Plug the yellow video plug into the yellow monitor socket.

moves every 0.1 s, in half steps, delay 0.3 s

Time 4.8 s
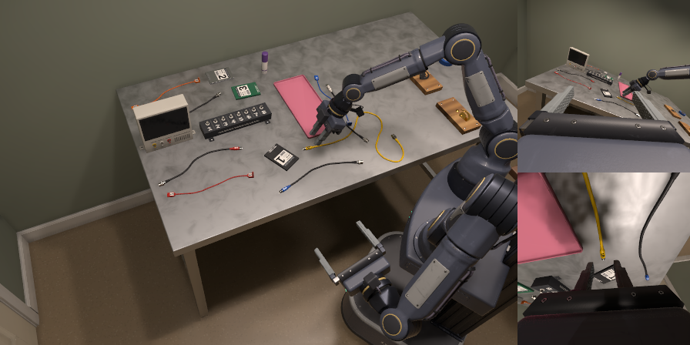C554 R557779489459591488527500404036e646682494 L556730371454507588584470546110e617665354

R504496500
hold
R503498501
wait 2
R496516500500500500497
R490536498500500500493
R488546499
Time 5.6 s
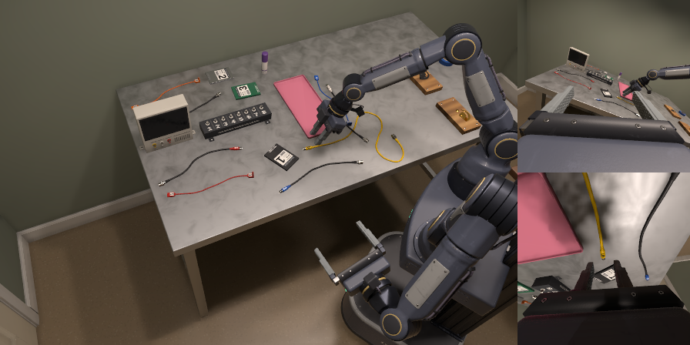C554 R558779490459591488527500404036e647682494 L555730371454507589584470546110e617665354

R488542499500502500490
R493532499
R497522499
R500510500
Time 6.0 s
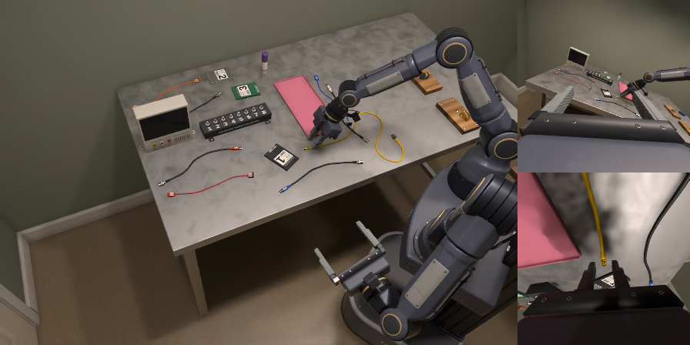C554 R556785489459591488527500404029e643685494 L555730371454507588584470546110e617665354

hold
hold
R503498501500500500474
hold
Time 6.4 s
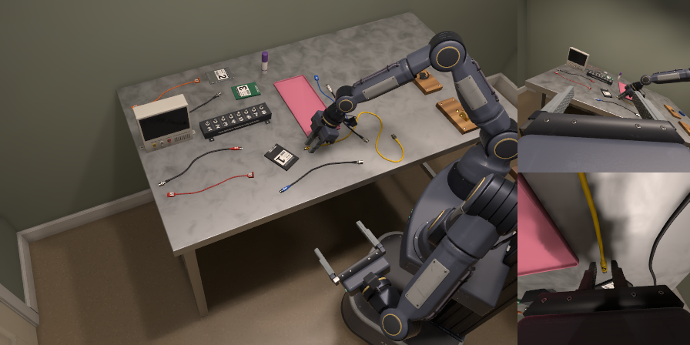C554 R554791489460591489526500404026e639689494 L556730371454507588584470546110e617665354

hold
hold
hold
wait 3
R503482501
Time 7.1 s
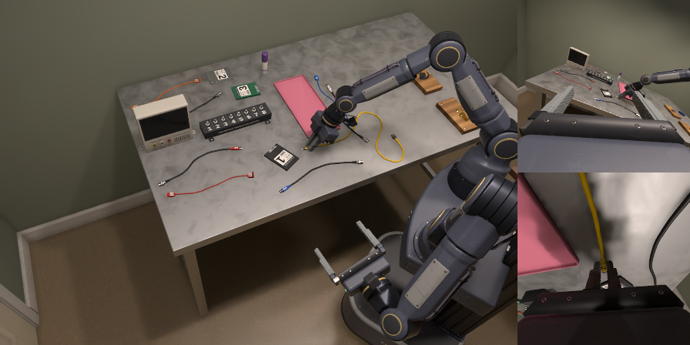C554 R554791489460591489526500404010e639689494 L556730371454507589584470546110e617665354

R504462498501500502500
R506438490500502504500
R508424480498508505500
R514408465497518512500
R520406453496526520500
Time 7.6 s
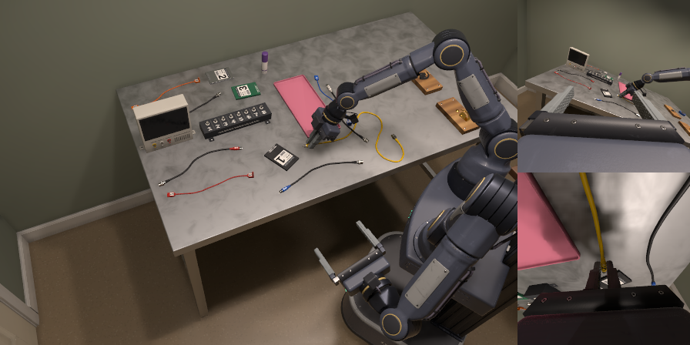C554 R554787489459591489526500404010e641687494 L555730371454507589584470546110e617665354

R518400458497530521500
R514394469499530521500
R509390478500530518500
R508388483500532518500
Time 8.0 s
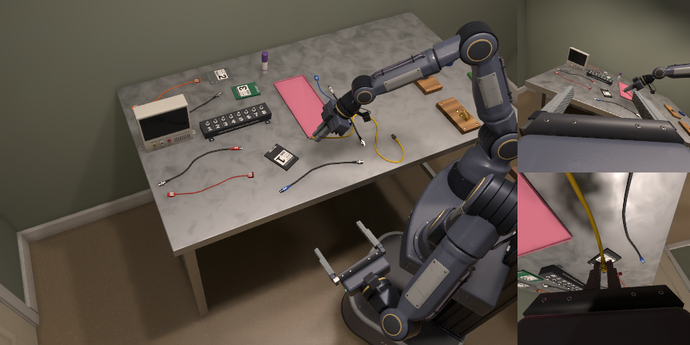C554 R557766481448585494512500401010e651675486 L556730371454507589584470546110e617665354

R506386490501532517500
R506386495502532514500
R504386503503532512500
R500384509503534512500e526494443
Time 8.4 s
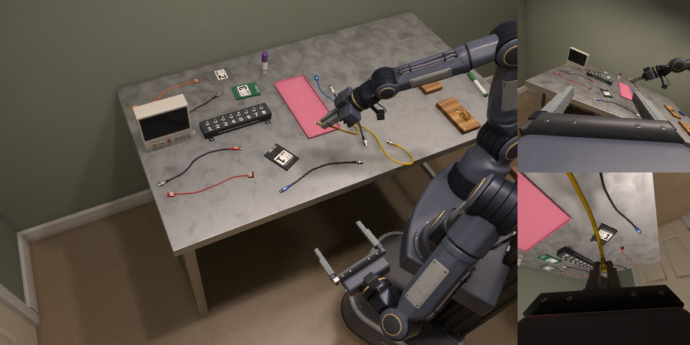C554 R559743476437577507489500401010e665665471 L555730371454507589584470546110e617665354

R497386517502534510500e514498451
R495390522503532507500e500502462
R494392529503532505500e486506471
R494400529502530504500
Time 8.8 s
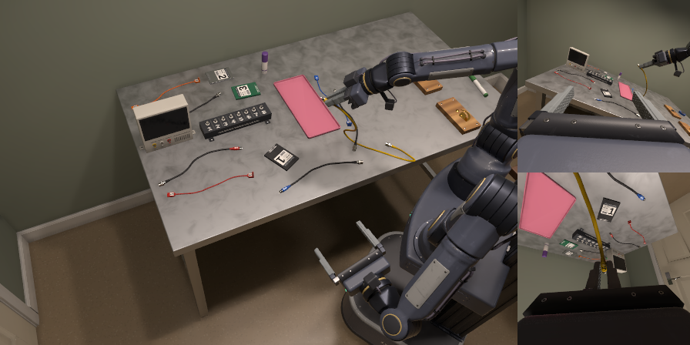C554 R559719477434571524466499406010e674662459 L556730371454507589584470546110e617665354

R492410530501524502500
R492424530503518501500
R493438528501512502500
R495450522500506500500
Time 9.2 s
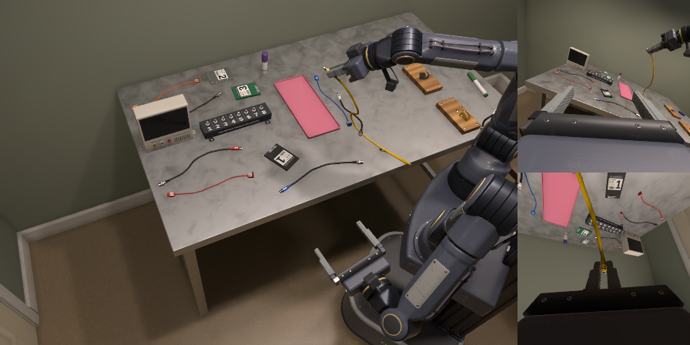C554 R557696483439568539446499416010e672663453 L556730371454507588584470546110e617665354

R497472512
R500490504
hold
R504498500
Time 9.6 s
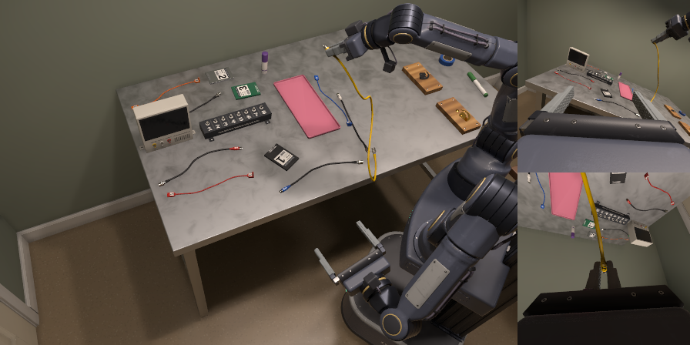C554 R555684488442568544439500420010e665665453 L556730371454507588584470546110e617665354

hold
hold
hold
hold
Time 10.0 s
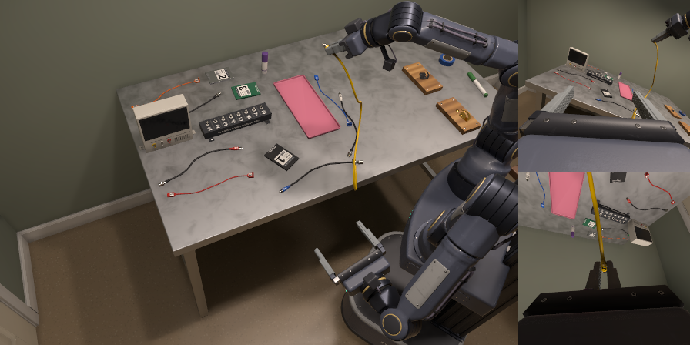C554 R555684488442568544439500420010e664665454 L556730371454507589584470546110e617665354

hold
hold
hold
hold
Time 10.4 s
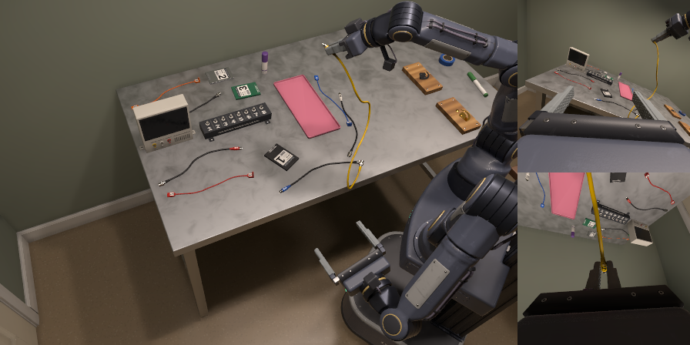C554 R555684488442568544439500420010e664665454 L556730371454507589584470546110e617665354

hold
hold
hold
hold
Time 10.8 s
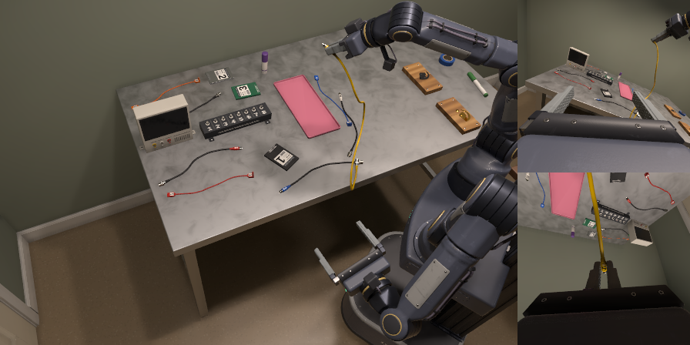C554 R555684488442568544440500420010e664665454 L556730371454507589584470546110e617665354

hold
hold
B501502500
B503507498
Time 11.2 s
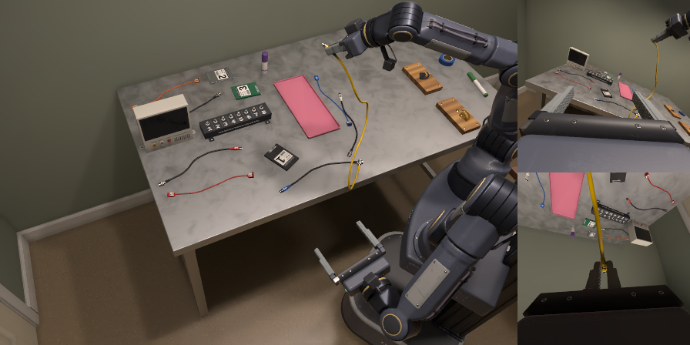C554 R555684488442568544439500420010e664665454 L556730371454507589584470546110e617665354

B505514497
B507520495
B510526494
B512533492
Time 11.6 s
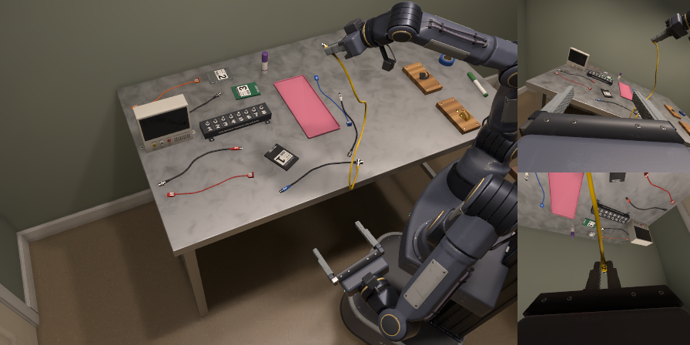C554 R554684488442568544439499421010e663665453 L554730370454507589584470546110e616665354

B514538491
B516544490
B519549489
B521554488
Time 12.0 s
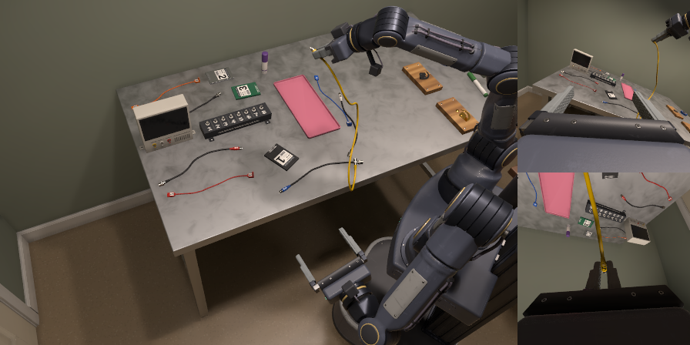C554 R545684483443568545438499422010e655665447 L542730365456507590585470544110e606665348

L500500500 B522557487
B522559486
B524563485
B525565485
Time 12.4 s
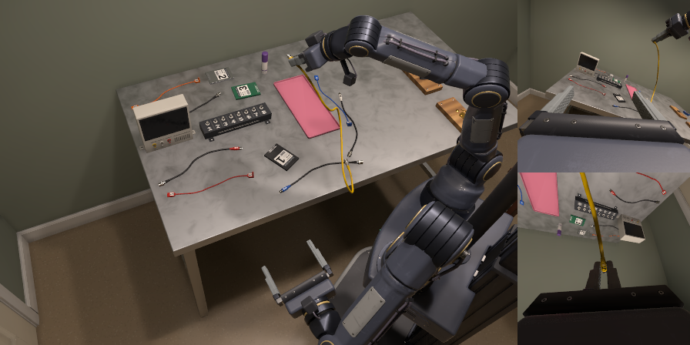C554 R527684474444568547435500424010e637665435 L521730357459507591586470541110e585665339

B526568484
B526567485
B526568485
L504498502 B526569484
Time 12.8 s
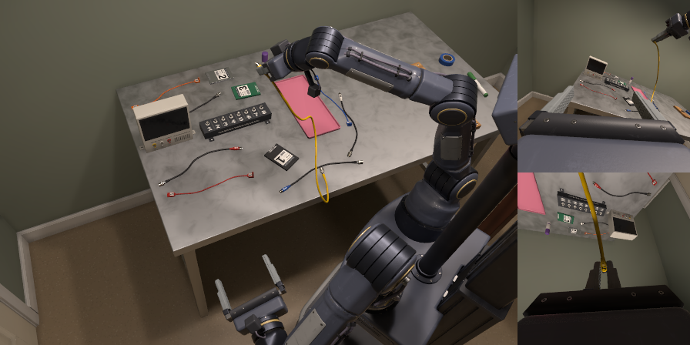C554 R506684465446568550432500427010e614665421 L494730348463507593588470537110e558665327

B526569484
B525566485
B525565485
B523561486
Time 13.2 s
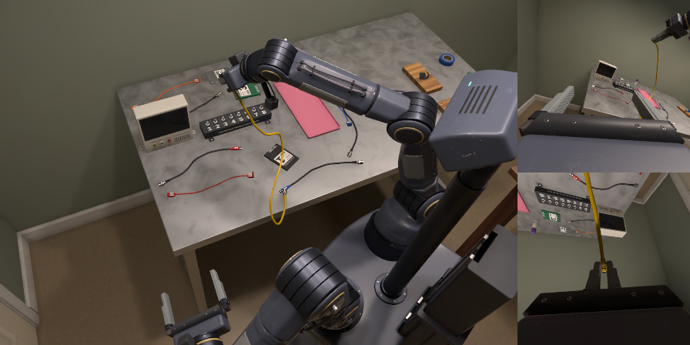C554 R482684456449568552428500430010e589665407 L465730340468507594590470533110e528665316

B522557487
B521554487
B519550488
B517545490
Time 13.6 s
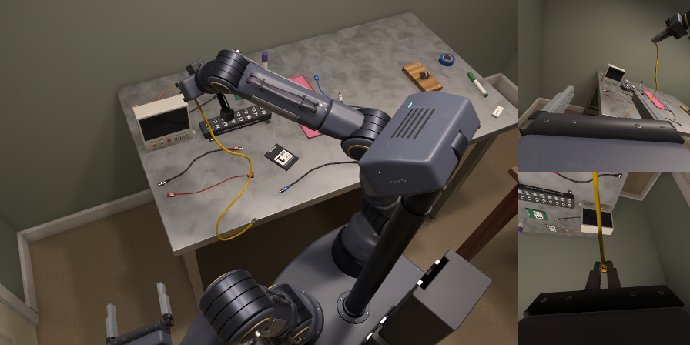C554 R460684448451568554425500433010e563665395 L438730333472507596591470529110e499665306

B515541491
B513534492
B511529493
B508522495
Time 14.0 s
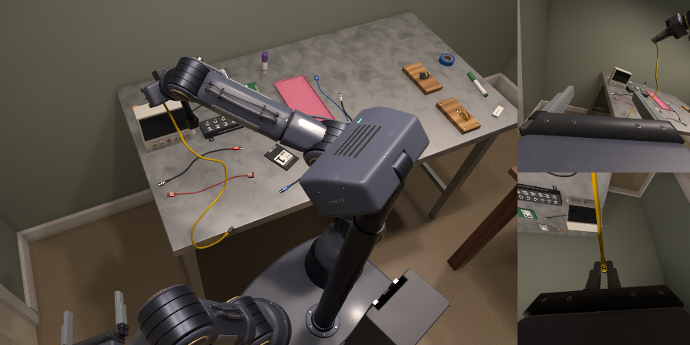C554 R444684444453568556423500436010e544665386 L419730330475507597592470526110e476665300

B506516496
B503509498
hold
hold
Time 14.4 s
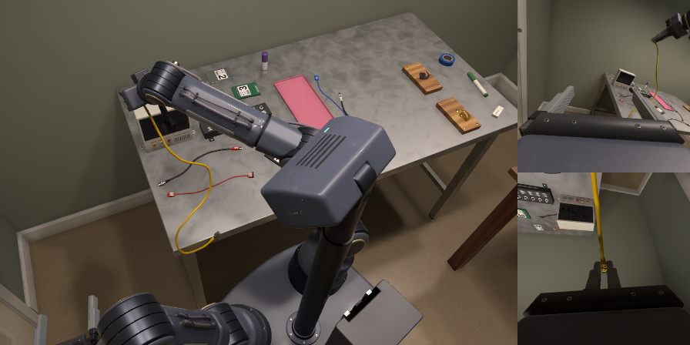C554 R433684441454568557422500437010e532665381 L405730327477507597592470524110e462665296

hold
hold
R509486511
R522472526
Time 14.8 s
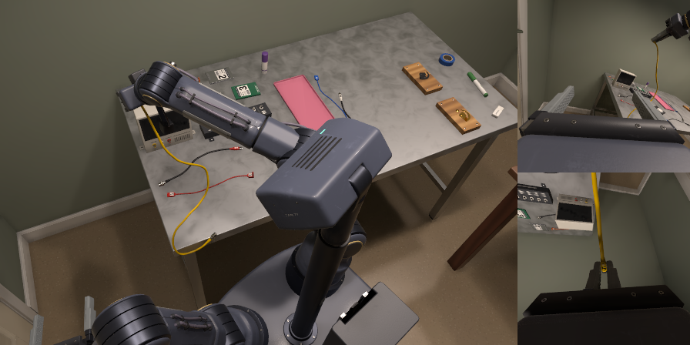C554 R432684441454568557422499438010e530665380 L404730327477507597592470524110e460665296

R536458543
R545456554
R555478564496502498500
R559514563495506497500
